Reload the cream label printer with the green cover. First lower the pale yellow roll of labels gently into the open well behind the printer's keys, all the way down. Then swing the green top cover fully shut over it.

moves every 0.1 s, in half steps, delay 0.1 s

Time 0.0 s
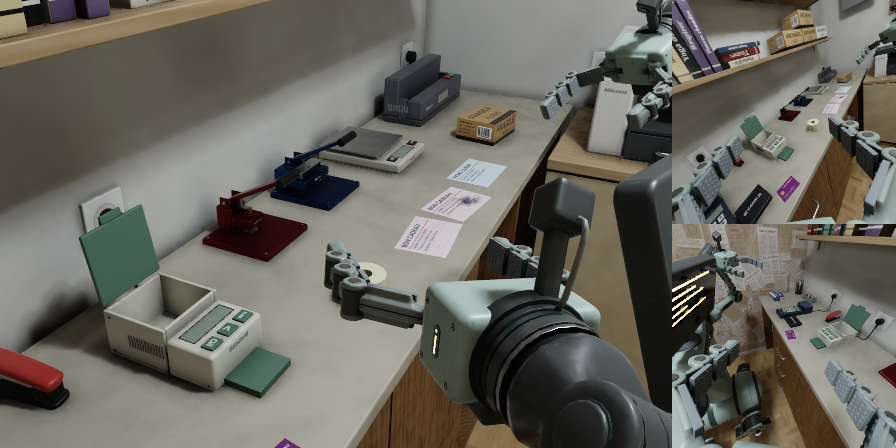C527 R576566447429542444445517582116e653619480 L512562355475515596597510523116e490622262

hold
R492508503501504499500
R479522510503508497500
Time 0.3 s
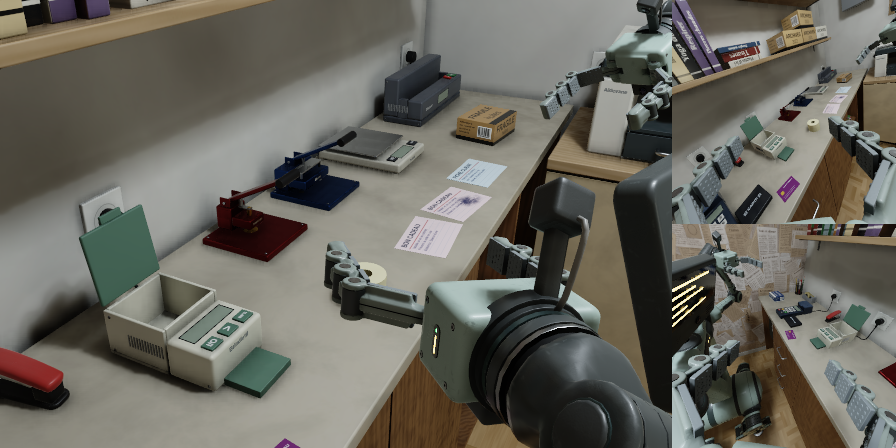C527 R575566447429542444445517582116e653619480 L512562355475515596597510523116e490622262

R462540518504514493500
R449554526507518490500
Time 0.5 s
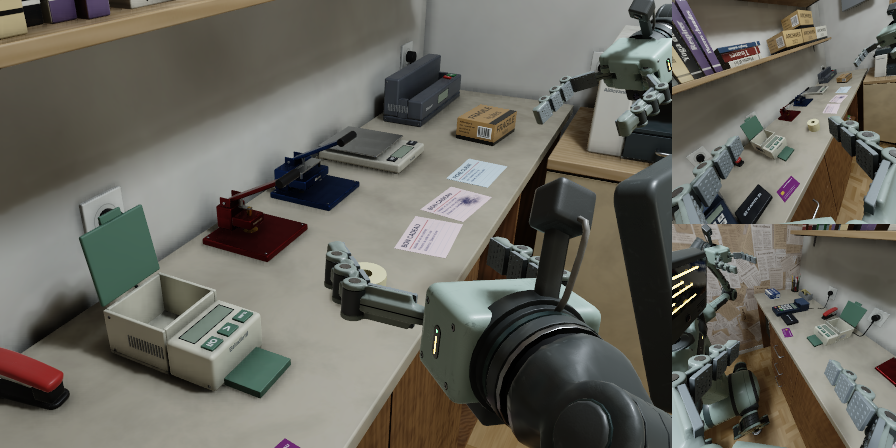C527 R572569448427544447449516584116e652620480 L512562354475515596597510523116e490622262

R441562528508522489500
R435566531507524487500
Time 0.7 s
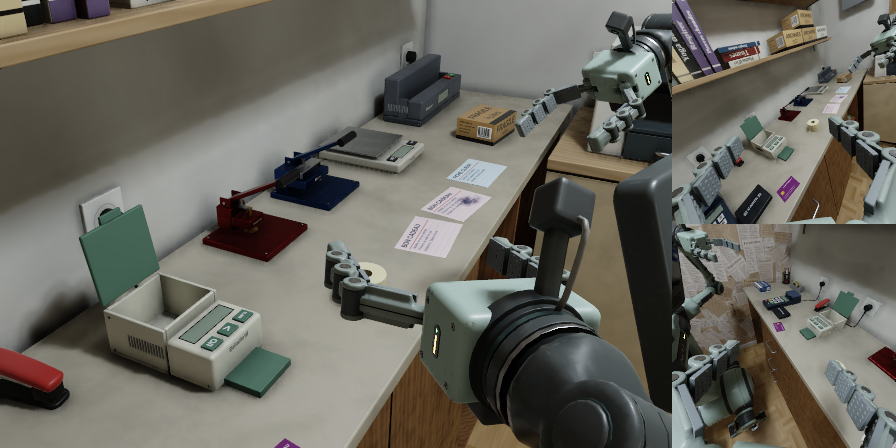C527 R566576451425548454456516588116e650622481 L512562354475515596597510523116e490622262

R436566533507526487500
R436566533510526487500
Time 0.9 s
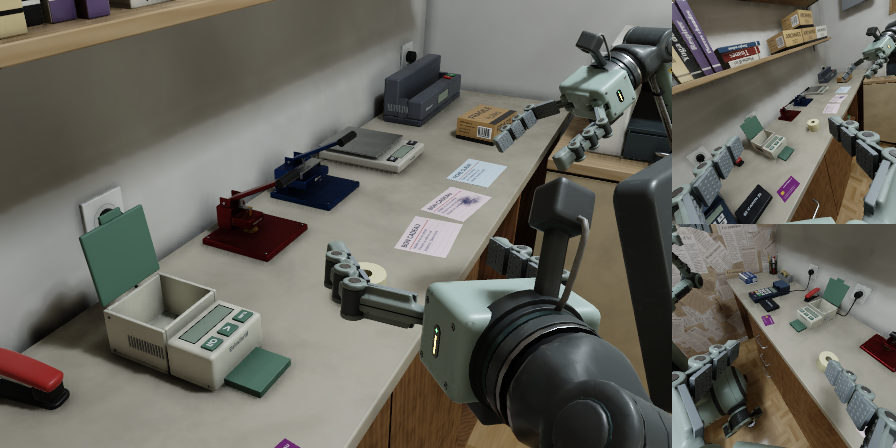C527 R559583455424553463465516592116e649623481 L512562355475515596597510523116e490622262

R435568531510524487500
R435568531508524489500
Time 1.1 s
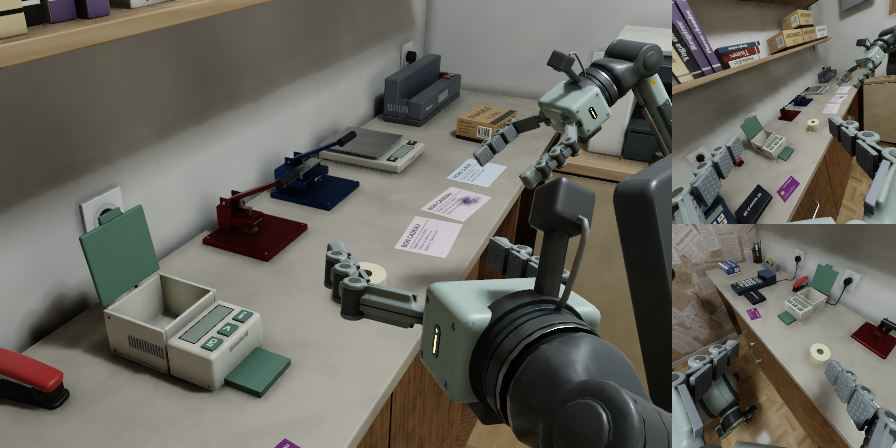C527 R552591458424558472475514596116e650623481 L512562355475515596597510523116e490622262

R436566533508526489500
R436564533508526489500
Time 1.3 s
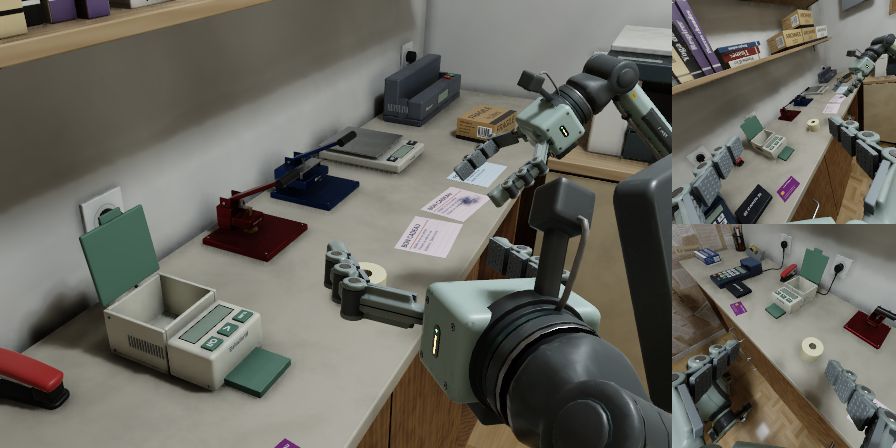C527 R544599462425563480484512598116e652619480 L511562355475515596597510523116e490622262

R438564531508526489500
R436566533508526489500
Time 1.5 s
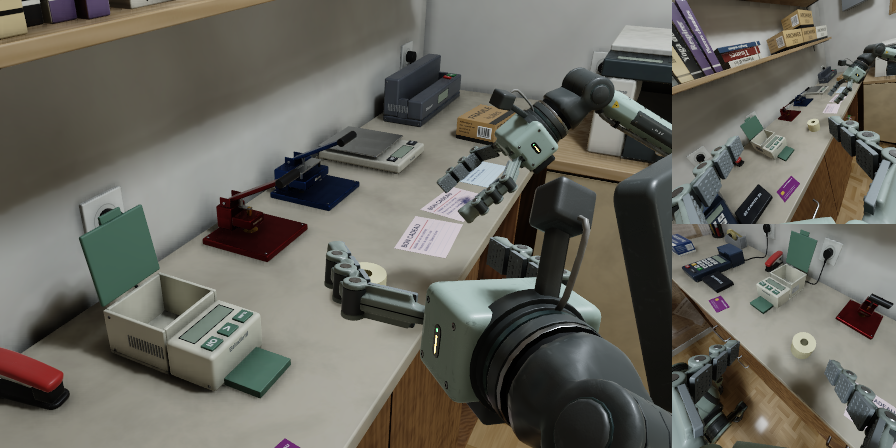C527 R538606465426567490494509599116e658607476 L512562354475515596597510524116e490622262

R438564531510524490500
R441560528508522491500
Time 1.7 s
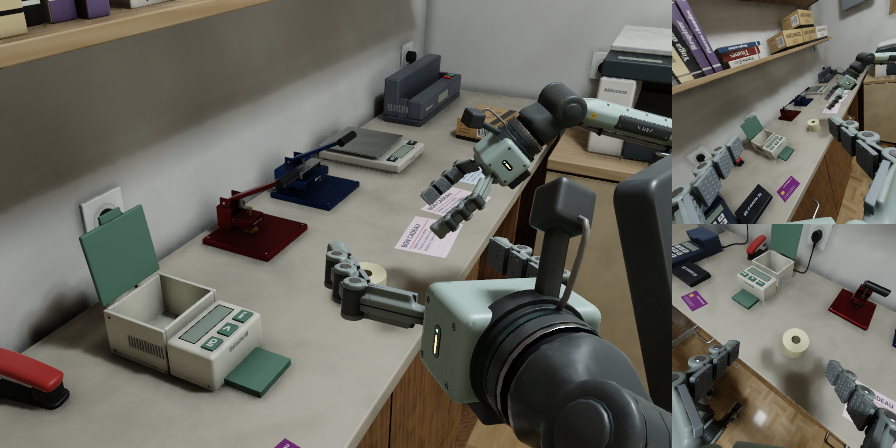C527 R531613469429571499504506600116e658593473 L512562355475515596597510524116e490622262

R451548524507518493500
R465534518506514494500
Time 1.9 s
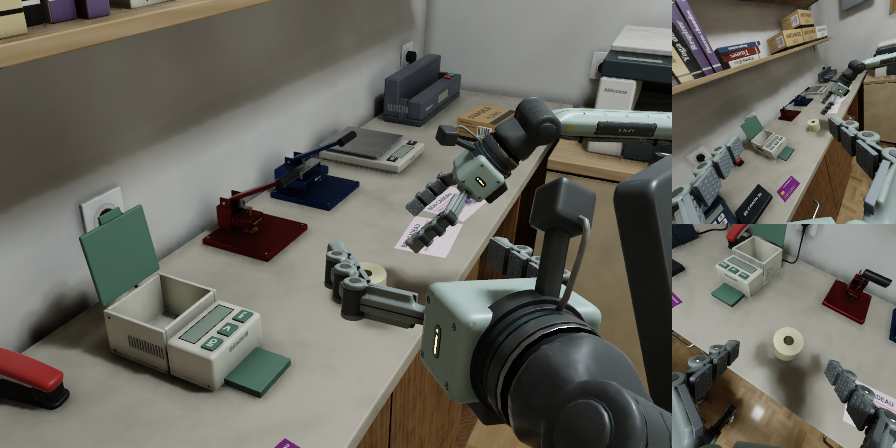C527 R524620472432573507512502599116e652582471 L512562354475515596597510524116e490622262

R479518510
R492506503501504501500
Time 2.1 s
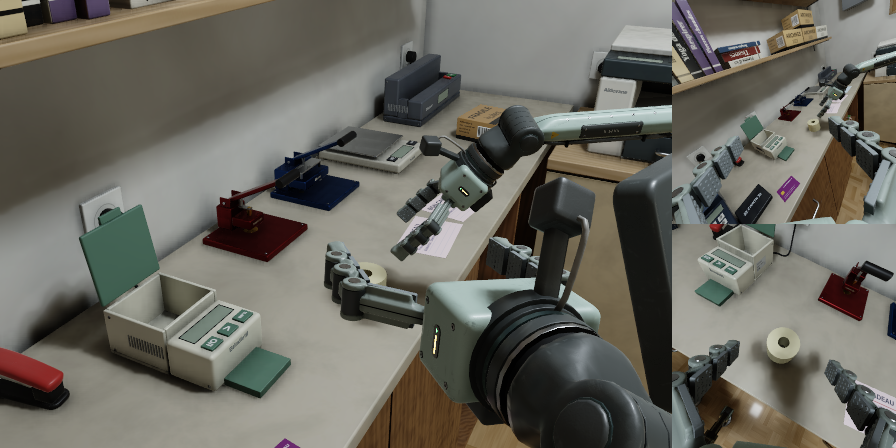C527 R521623474434575511516500599116e647575469 L511562354475515596597510524116e490622262

hold
R500498500500500500500
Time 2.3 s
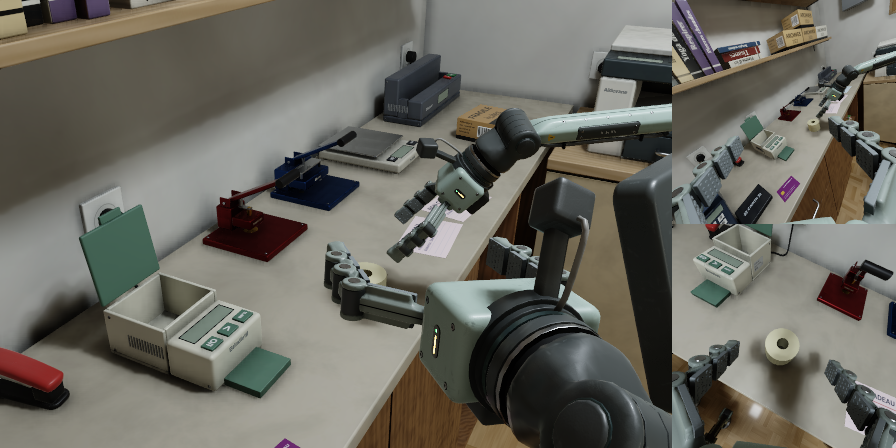C527 R521624474434574512517500598116e646574469 L512562355475515596597510523116e490622262

hold
R500500500
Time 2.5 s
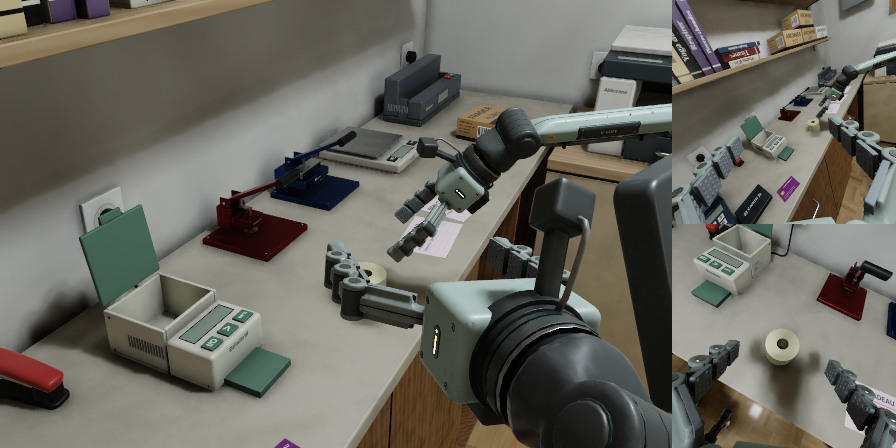C527 R521623474434574512517500598116e646574469 L512562354475515596597510523116e490622262

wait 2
R497502500500500500495
R487514501500500497500
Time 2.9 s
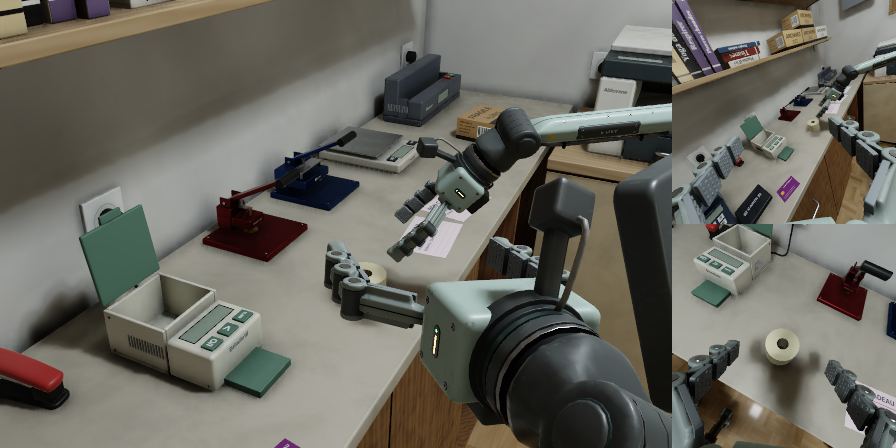C527 R521623474434574512517500598116e646574469 L512562355475515596597510523116e490622262

R475528506500500494487
R462542507499500493500
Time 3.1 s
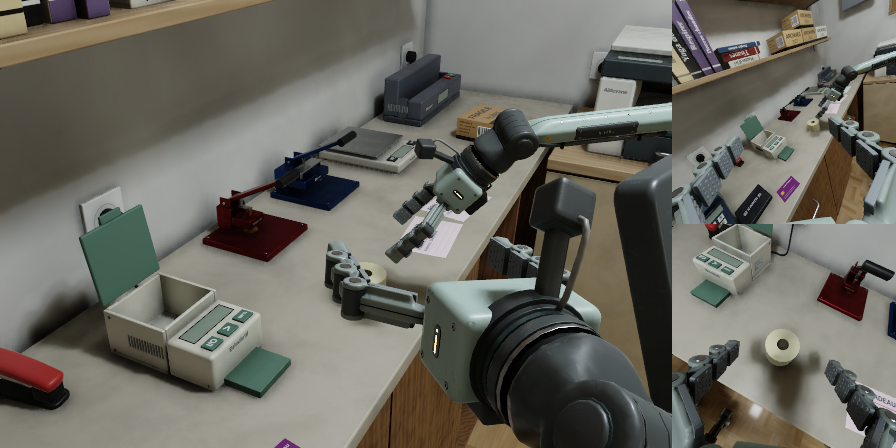C527 R519625474435575512517500598116e644573469 L512562354475515596597510523116e490622262

R458550509497500492480
R463548506497500492500
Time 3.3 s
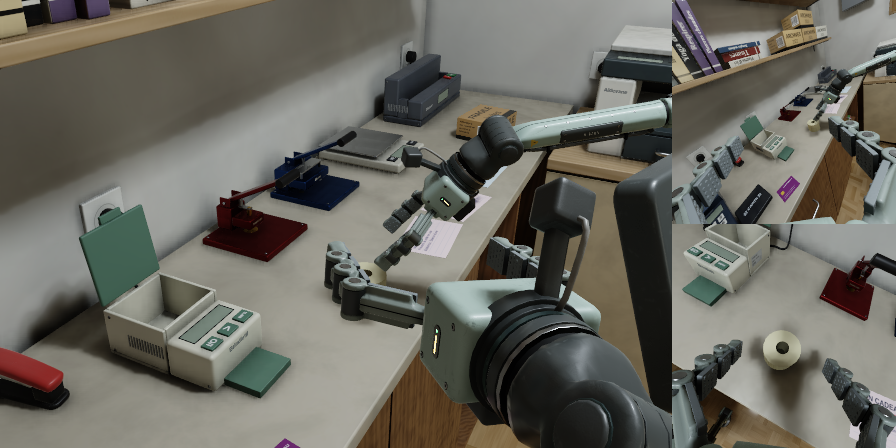C527 R515629475437577511517500598106e638570469 L512562354475515596597510523116e490622262

R473544504499500493494
R482536504500500494500
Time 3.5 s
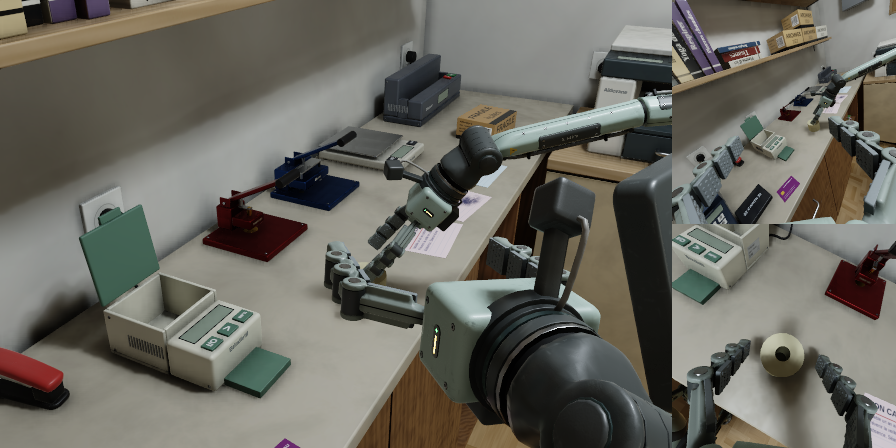C527 R511635475440579510517500598095e631568470 L511562355475515596597510523116e490622262

R487530504500500494500
R493518501
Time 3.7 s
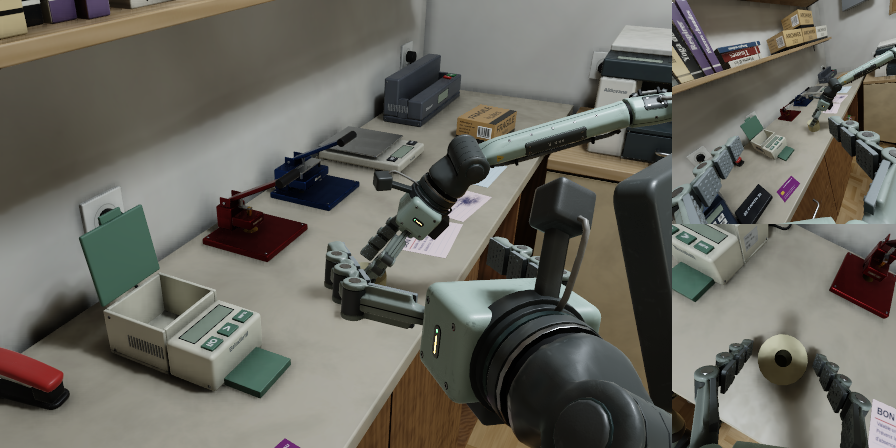C527 R509639476442581510517500598088e627568470 L512562355475515596597510523116e490622262

hold
hold
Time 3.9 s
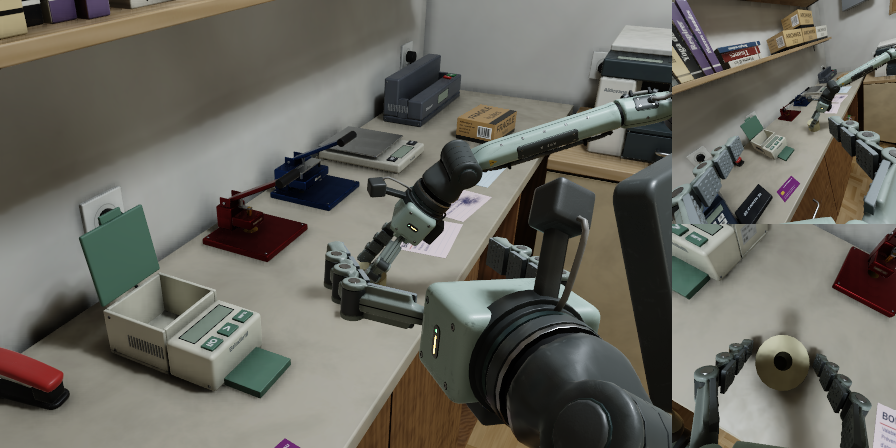C527 R508642476443582510517500598088e624567470 L511562355475515596597510523116e490622262

R500498500500500500477
R500500500
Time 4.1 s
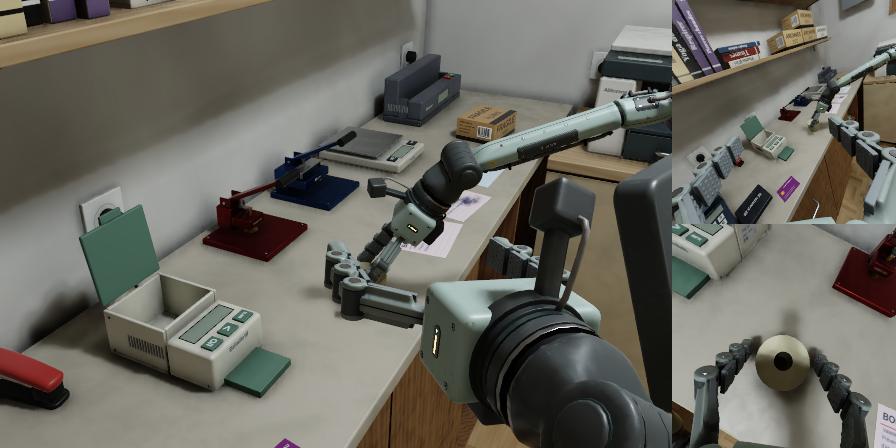C527 R508641476443582510517500598088e624567470 L512562354475515596597510523116e490622262

hold
R500502500
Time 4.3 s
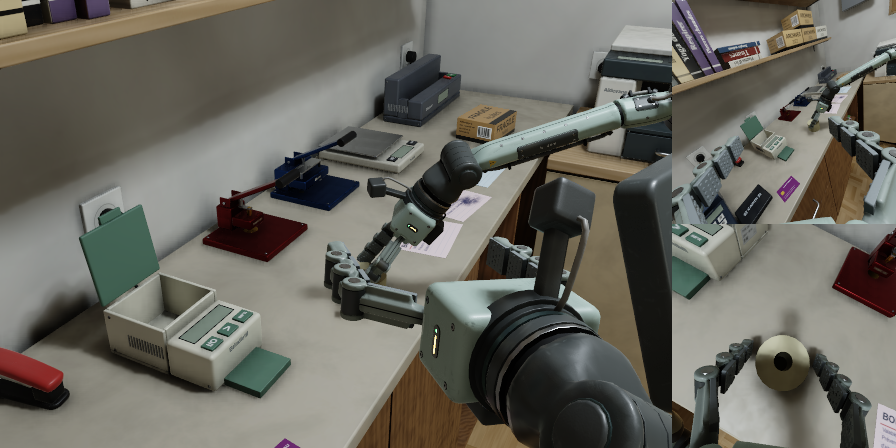C527 R508641476443582510517500598086e624567470 L512562354475515596597510523116e490622262

hold
hold
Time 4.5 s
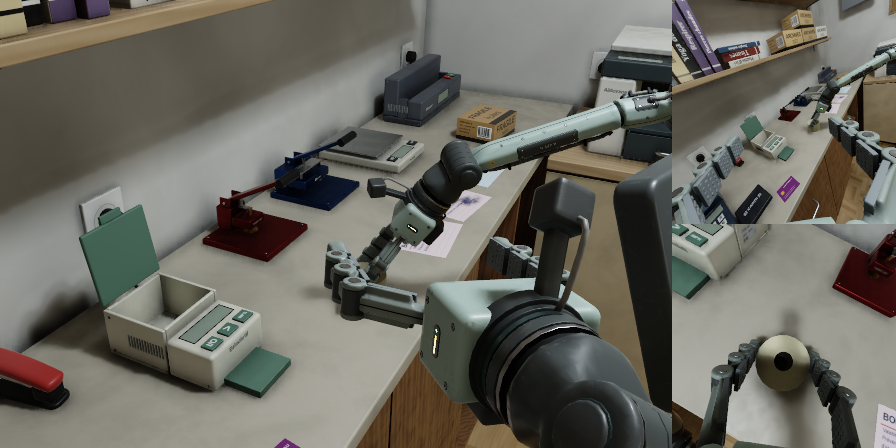C527 R508642476443582510517500598070e624567470 L512562354475515596597510523116e490622262

hold
R500500500500500500492
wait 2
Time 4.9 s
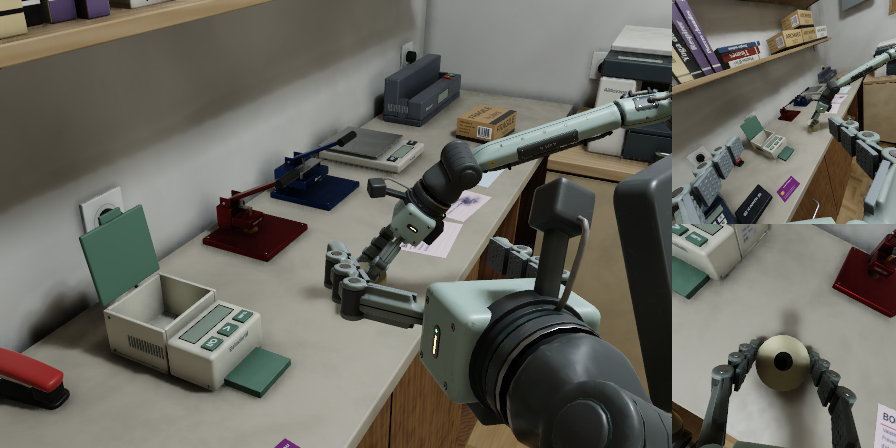C527 R508642476443582510517500598070e624567470 L512562355475515596597510523116e490622262

hold
hold
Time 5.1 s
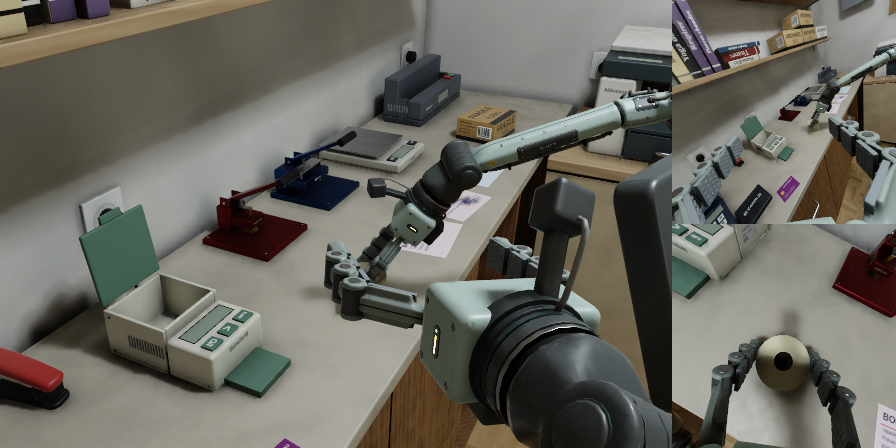C527 R508642476443582510517500598070e624567470 L512562355475515596597510523116e490622262

hold
R496478499500498500504
R490454496500494500500
